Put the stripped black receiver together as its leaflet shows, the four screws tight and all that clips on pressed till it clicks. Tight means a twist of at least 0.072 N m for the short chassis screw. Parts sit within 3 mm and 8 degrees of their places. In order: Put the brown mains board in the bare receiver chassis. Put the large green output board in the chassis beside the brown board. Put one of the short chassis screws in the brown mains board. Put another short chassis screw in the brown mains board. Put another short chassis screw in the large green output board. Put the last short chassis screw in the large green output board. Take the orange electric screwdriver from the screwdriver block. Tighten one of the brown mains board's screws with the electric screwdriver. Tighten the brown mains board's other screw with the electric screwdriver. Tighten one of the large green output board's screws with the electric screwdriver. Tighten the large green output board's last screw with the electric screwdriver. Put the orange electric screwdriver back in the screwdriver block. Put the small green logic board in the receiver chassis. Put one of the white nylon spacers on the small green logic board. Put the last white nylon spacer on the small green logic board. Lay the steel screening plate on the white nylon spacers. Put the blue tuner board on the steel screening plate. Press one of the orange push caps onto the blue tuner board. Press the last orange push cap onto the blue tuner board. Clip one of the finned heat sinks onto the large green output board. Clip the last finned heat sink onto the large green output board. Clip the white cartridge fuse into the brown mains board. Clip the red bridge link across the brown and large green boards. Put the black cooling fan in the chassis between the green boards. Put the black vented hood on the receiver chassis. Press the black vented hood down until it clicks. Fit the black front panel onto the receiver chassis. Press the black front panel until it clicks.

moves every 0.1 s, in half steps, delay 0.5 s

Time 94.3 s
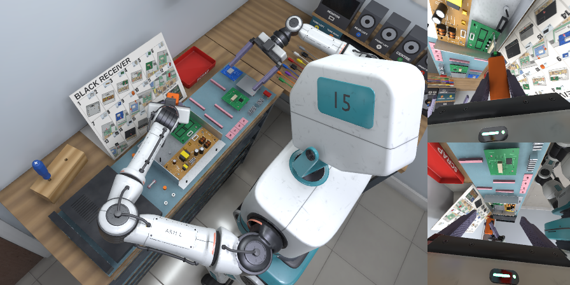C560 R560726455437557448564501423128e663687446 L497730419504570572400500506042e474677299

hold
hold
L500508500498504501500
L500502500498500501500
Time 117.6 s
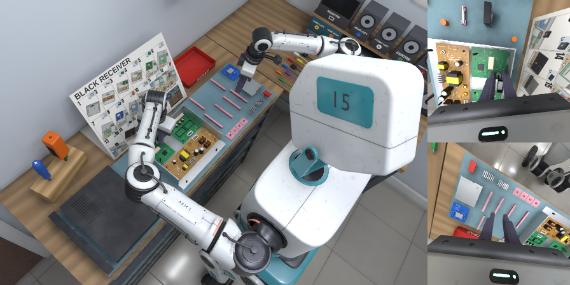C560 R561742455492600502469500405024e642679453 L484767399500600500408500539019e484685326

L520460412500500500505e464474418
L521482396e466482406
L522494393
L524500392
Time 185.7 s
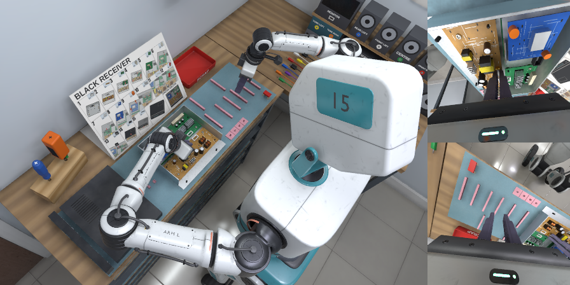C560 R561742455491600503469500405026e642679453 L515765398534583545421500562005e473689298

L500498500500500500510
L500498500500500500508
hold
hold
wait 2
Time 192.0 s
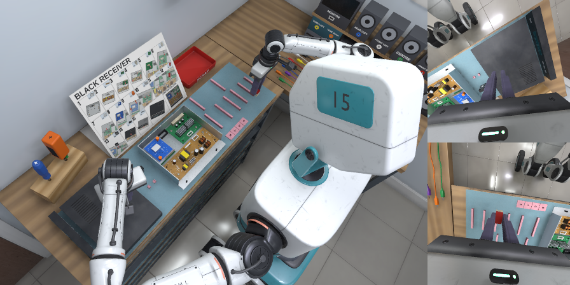C560 R576745454501600501438501421020e653680450 L466742333495600507415499447013e480670254

R403500427
R402500425
R403506427e392496465
R406516432e403500460
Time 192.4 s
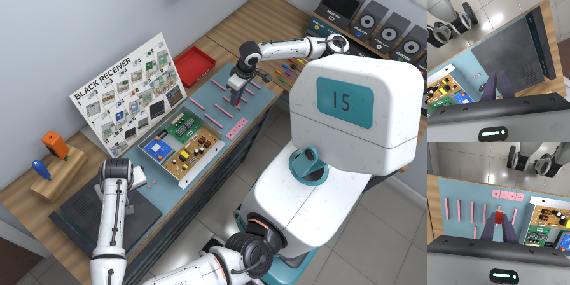C560 R555745437501600500438501421020e630678454 L466742333495600507415499447013e480670254

R424540444
R446564461
R474564481 L500500500
R493548497
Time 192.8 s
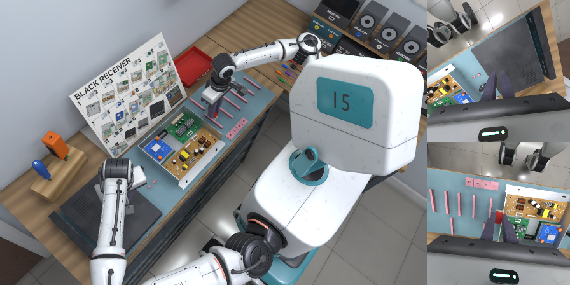C560 R533745420501600500438501421020e605677450 L466742333495600507415499447013e480670254

R499526503
hold
R501500502
hold
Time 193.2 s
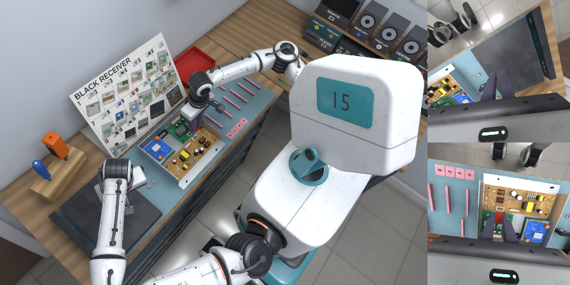C560 R518755409501600500438501421020e586680441 L466742333495600507415499447013e480670254

hold
R500506500
R500514500
R500516500
R500514500
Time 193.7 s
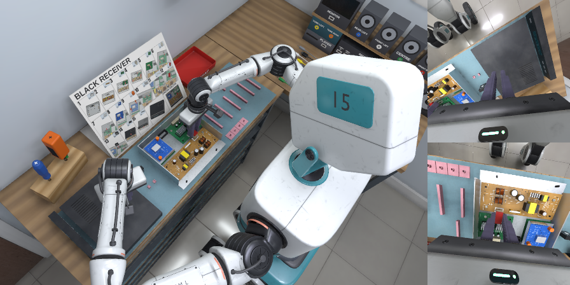C560 R518760409500600500438500421020e585684441 L466742332495600507415500447013e480670253

R500512500
R500516500
hold
hold
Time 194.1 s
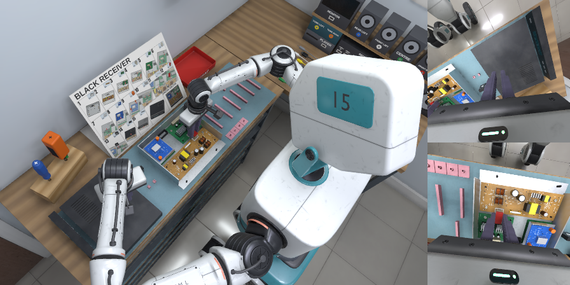C560 R518762409500600500438500421020e585685441 L466742332495600507415500447013e480670253

R500508500
R500500500
R500492500
R500486500
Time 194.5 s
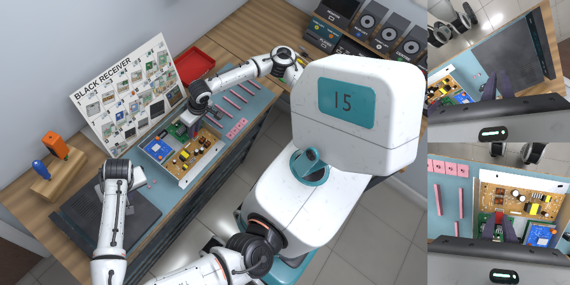C560 R518762409500600501438500421020e585685441 L466742332495600507415499447013e480670253

hold
hold
hold
R500506500
R500510500e501498502
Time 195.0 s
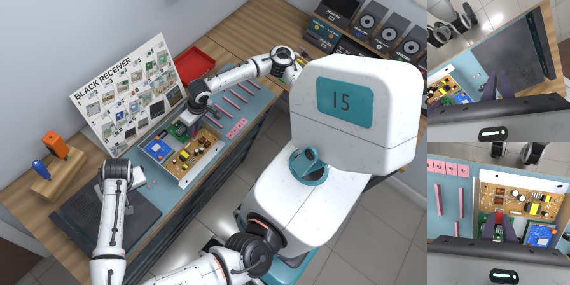C560 R518762409500600500438500421020e585685441 L466742332495600507415500447013e480670253

R500512500
R500512500
R500512500
R500516500
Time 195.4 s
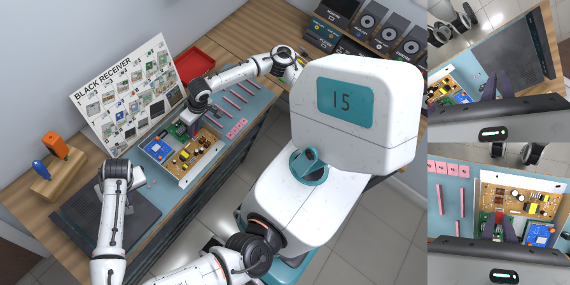C560 R518761409500600500438500421020e585685441 L466742333495600507415500447013e480670253

hold
hold
R500506500
R500498500
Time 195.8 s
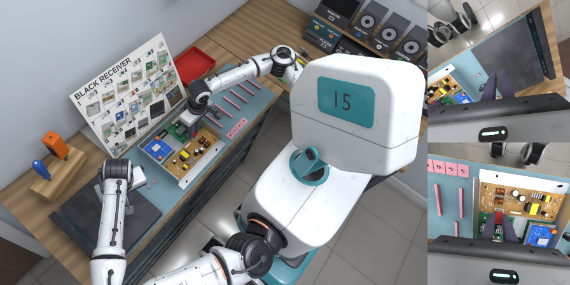C560 R518762409500600500438500421020e585685441 L466742332495600507415500447013e480670253

R502500499
R502504499
R502508499
R502512499
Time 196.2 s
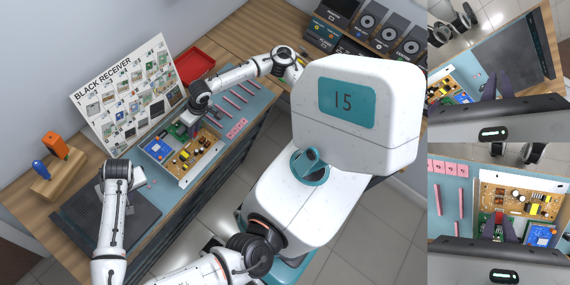C560 R518762409500600500438500421020e585685441 L466742332495600507415499447013e480670253

R500508500
hold
hold
hold
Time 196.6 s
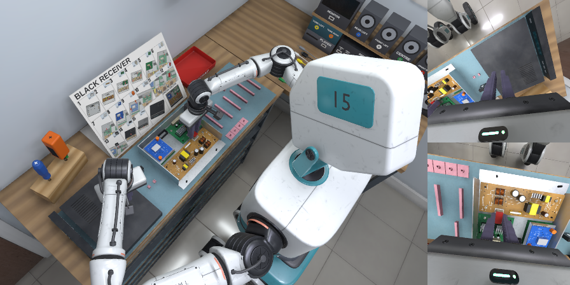C560 R518762409500600500438500421020e585685441 L466742332495600507415500447013e480670253

R500506500
hold
R500508500
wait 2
R500512500
R500516500
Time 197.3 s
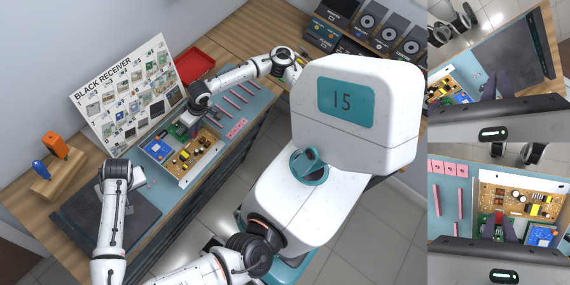C560 R518763409500600500438500421020e585686441 L466742332495600507415500447013e480670253

R500522500
R501524502
R502524499
R502522499
R502516499
R502508499
R502502499
R502496499
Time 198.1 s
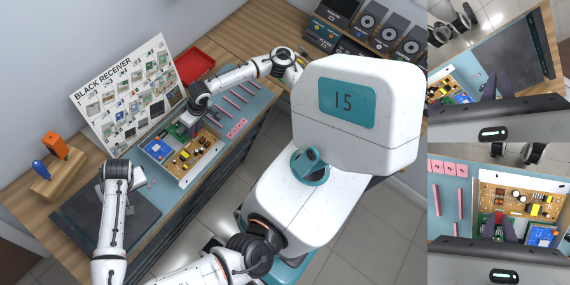C560 R518764409500600500438500421020e585686441 L466742332495600507415499447013e480670253

hold
hold
R502496499500500500510
R502496499500500500509
hold
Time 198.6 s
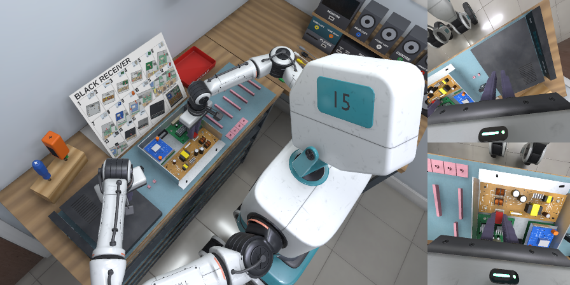C560 R518764409500600500438500421020e585686441 L466742332495600507415500447013e480670253

hold
hold
R498500501
hold
hold
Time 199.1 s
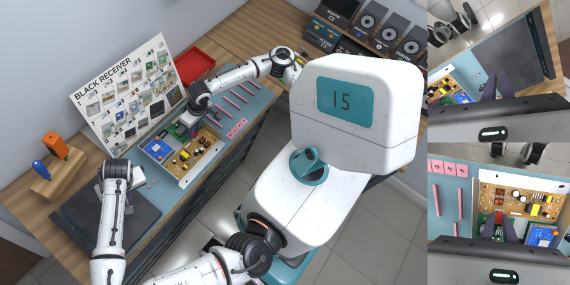C560 R518764409500600500438500421030e585686441 L466742333495600507415500447013e480670253

hold
hold
R500478500 L504504517499496498535
R504454502500498500500e508474505 L505508537498490497500
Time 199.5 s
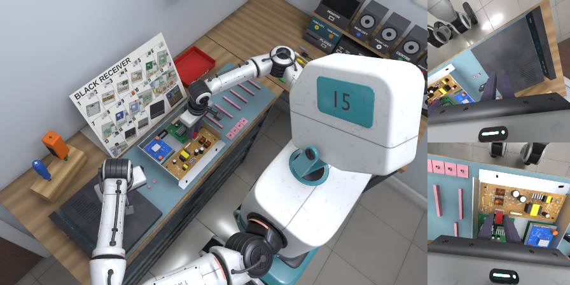C560 R518763409500600500438500421029e585686441 L466742332495600507415500447013e480670253

R518436521501496502500e530462517 L507512560496482498500
R539430542501492502500e551462527 L511516576496478498500e480480588
R560446564501486502500e576474537 L514518588495474496500
R574468579501482502500e594486540 L514522593495472496500
R580484584502482503500e606496537 L514530586498476497500
R581488586502480503500e608500528 L513530572498480497500
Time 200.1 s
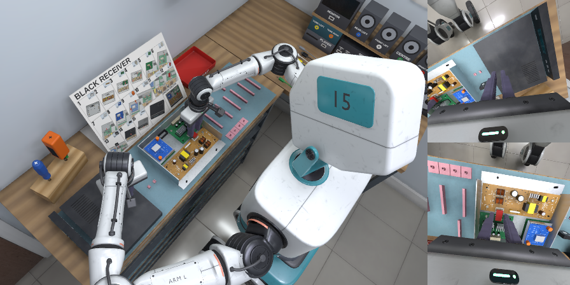C560 R519756410500600500439500421029e586683441 L467743338496600506418500442014e478668258

R581488586502480503500e609500518 L508528547499486498500
R580488584502482503500 L503526524502494499500
R577488579501482502500 L500514507502498499500
R571490574503484501500
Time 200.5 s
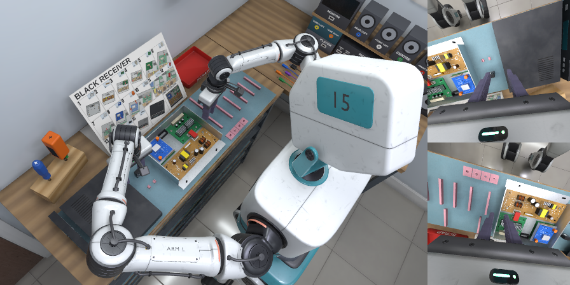C560 R533746425497600501448500415029e602677449 L470748357499600501431499427048e475665281

R554494558503488501500
R535496537501492502500
R515498516 L497502499
hold
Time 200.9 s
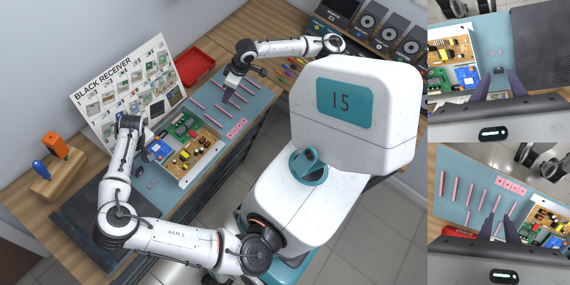C560 R551743444493600502461499408029e627677454 L471754366501600500438500422048e475668294

hold
hold
L500520500
L500540500500498500500
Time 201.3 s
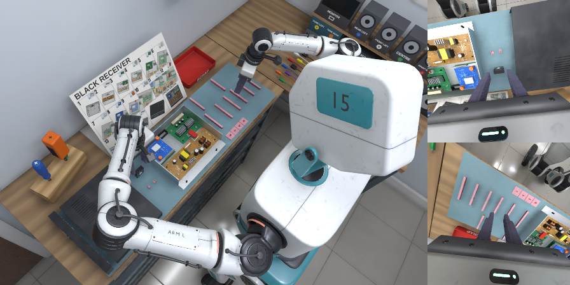C560 R561742454491600502469499405029e642679453 L471754366500600500438500422048e475668294

L500542500
R500500500 L500532500
L500516500
hold
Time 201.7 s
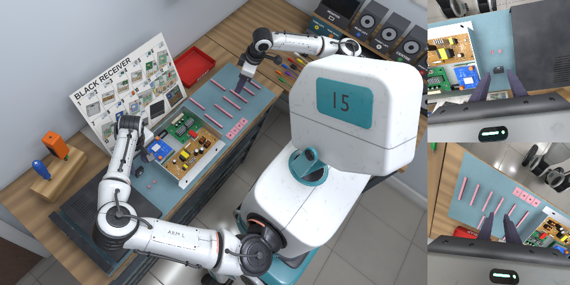C560 R561742455491600502469500405029e642679453 L471754366500600500438500422048e475668294

L500500500
L500500500500500500460
L500500500500500500460
L500500500500500500460
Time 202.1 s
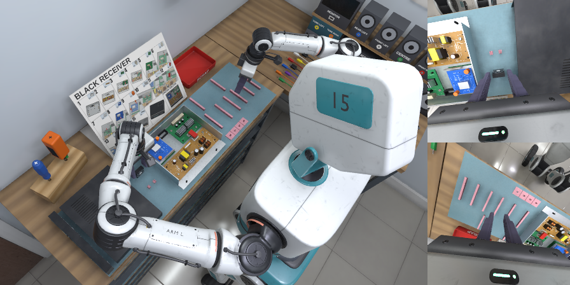C560 R561742455491600503469500405029e642679453 L471762366500600500439500421048e474672295

hold
L500500500500500500460
L500500500500500500490
L500500500500500500490
L500500500500500500490
hold
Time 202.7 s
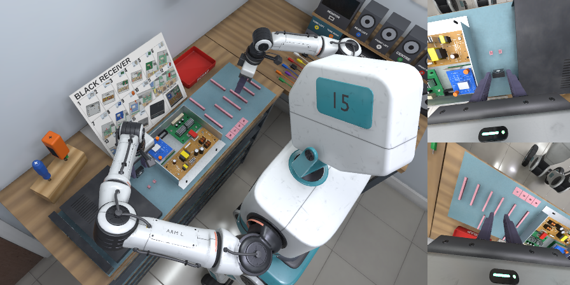C560 R561742455491600503469500405029e642679453 L471763366500600500439500421036e474672295

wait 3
L500478500
L500452500
L502422503e507460496
L506406513e511450502
L520420549
L535450584
L543478605
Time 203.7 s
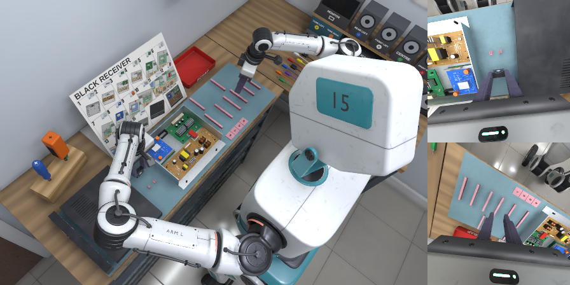C560 R561742455491600502469500405029e642679453 L471761366500600500439500421035e474672294

L547494610
L547504610e546508606
L544516607
L535544584
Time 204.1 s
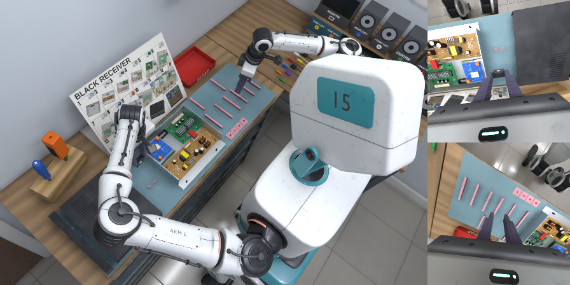C560 R561742454491600503469500405029e642679453 L473743371500600500439501421035e476663297

L522568557
L509564530
L501548509
L497526499
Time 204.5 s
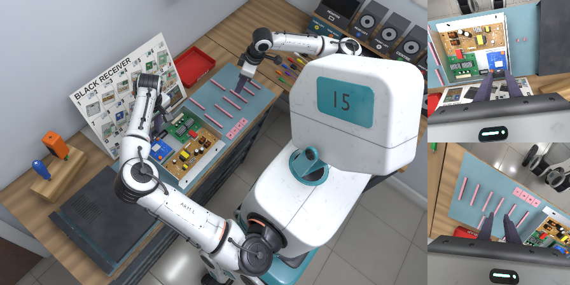C560 R561742455491600503469500405029e642679453 L483740395501600499439500421035e484664321

hold
hold
hold
L500506500
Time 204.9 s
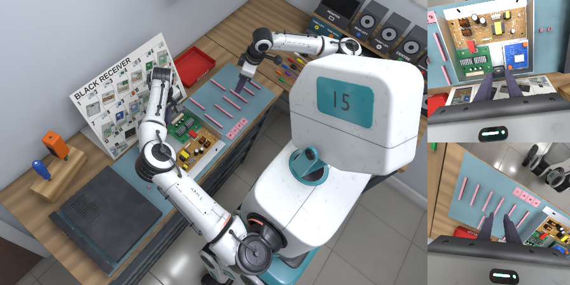C560 R561742455491600503469500405029e642679453 L489752408501600499439500421035e492673335

L498514501
L498518501
L500518500e502502503
L499520498
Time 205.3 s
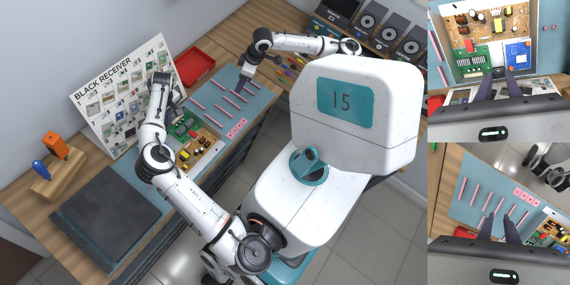C560 R561742455491600503469500405029e642679453 L489755408500600500439500421035e491674334

L500520500
L500514500
L500504500
hold
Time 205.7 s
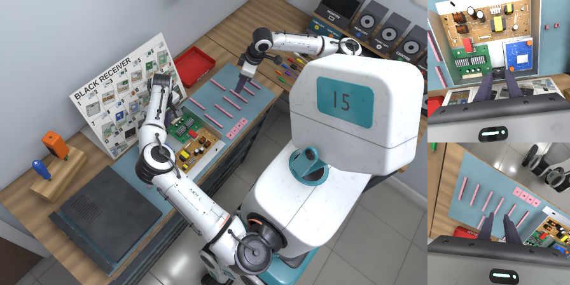C560 R561742455491600503469500405029e642679453 L489758408500600500439500421035e491676335

hold
L500502500500500500510
L500502500500500500505
hold
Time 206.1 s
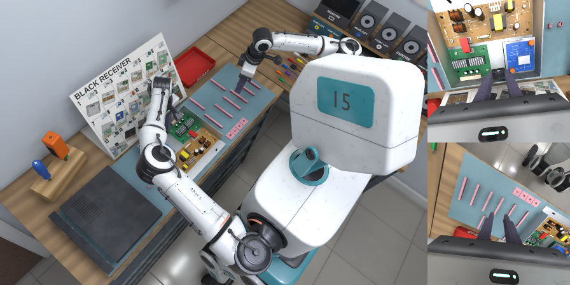C560 R561742455491600503469500405029e642679453 L489761408500600500439500421035e492677335

hold
hold
hold
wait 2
R497480499 L498478501
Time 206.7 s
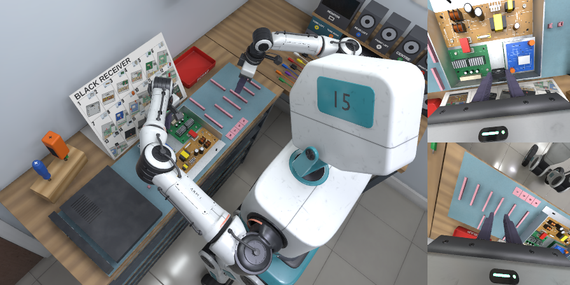C560 R561742455491600503469500405029e642679453 L489761408500600500439500421040e492677335

R489460498 L497454495
R459452488502502506500 L489440464501504502500
R426454476506504513540 L480440432501510502500
R401462471506504517540 L471456407503512501500e450452404
R392474469506504517540e429482500 L468474390503514501500
R390480468507506519540e427484497 L466486384501516502500
